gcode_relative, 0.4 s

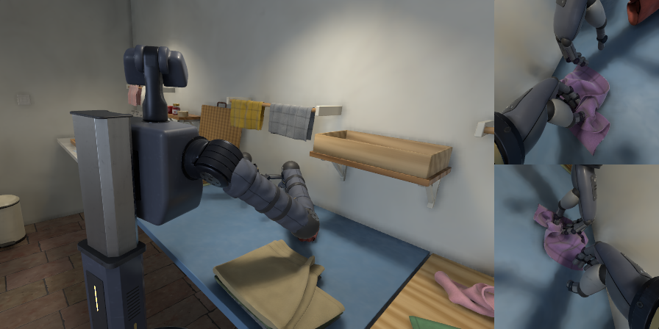R 607 -198 49, 11 -13 -98, 78 63 0, 36, tips 15 21 125, 21 72 125, 4 72 126, -13 73 122, -27 75 109. L 636 -71 26, 0 0 -100, -56 83 0, 15, tips 15 -31 125, 21 -60 126, 4 -62 126, -12 -60 122, -28 -65 109. Base. Camera -486 -649 556, 82 50 -27, 53 -84 5

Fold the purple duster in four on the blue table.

T1 G91 G1 X0.0 Y0.0 Z0.0 A0.0 B0.0 C0.0 S36.3
T2 G91 G1 X0.0 Y0.0 Z0.0 A0.0 B0.0 C0.0 S0.0
T2 M100 (thumb) -0.2 -7.7 -0.7
T2 M100 (index) 0.1 9.3 -0.6
T2 M100 (middle) 0.0 7.1 -0.7
T2 M100 (ring) 0.0 7.7 0.1
T2 M100 (little) -0.2 8.4 0.1
